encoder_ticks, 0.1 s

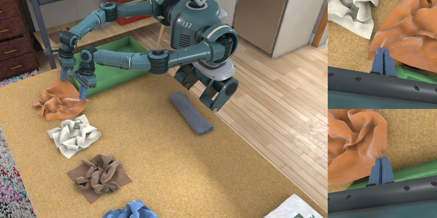R joints 91 20 -92 54 -100 74 35, 677 -169 77, 33 -1 -94, 0 -100 1, 3. L joints 93 0 -97 49 -101 77 62, 645 14 77, 34 6 -94, 19 -98 0, 2. Torso joints 275. Base. Camera 868 1104 999, -37 -62 -69, -86 51 1
3085,2275,1004,2657,915,2889,2450,3,3109,2053,946,2608,899,2921,2755,2,275,0,0,2048

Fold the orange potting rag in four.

3114,2311,1006,2729,896,2888,2488,4,3143,2086,950,2671,886,2913,2742,3,275,0,0,2048
